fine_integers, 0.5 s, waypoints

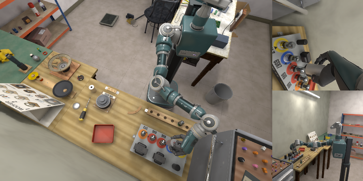R 700 -49 191, -1 -65 -76, 100 0 -1, 33, tips 15 21 124, 24 68 126, 6 68 125, -11 43 56, -22 42 51. Base. Camera 765 -242 891, -43 -7 -90, -18 98 1
70006,-4919,19057,18113,18149,-6781,3278,1501,2058,12419,2394,6846,12556,584,6826,12509,-1051,4267,5575,-2224,4210,5079,0,0,0

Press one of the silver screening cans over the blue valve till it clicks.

71772,-1545,16672,17478,18649,-6460,1801,1658,3454,12125,2287,6071,12371,601,6351,12367,-1071,4287,5557,-2167,4167,5117,6,-4,-1
